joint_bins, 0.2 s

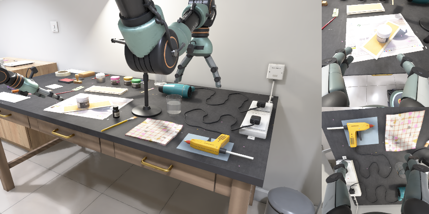R joints 27 0 87 0 -114 -90, 544 -237 208, 0 0 -100, 0 100 0, 126, tips 0 -75 146, 12 74 147, -12 74 147. L joints -36 37 104 13 -14 111, 407 389 94, 79 -5 -61, -7 -100 -1, 103, tips 0 60 146, 12 -60 147, -12 -60 147. Torso joints 826. Camera -186 -492 406, 82 45 -36, 48 -88 0

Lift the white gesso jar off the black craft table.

128 128 128 128 128 128 255 128 128 128 128 128 128 128 128 128 143 103 95 104 184 121 196 128 132 128 128 125 127 128 125 127 128
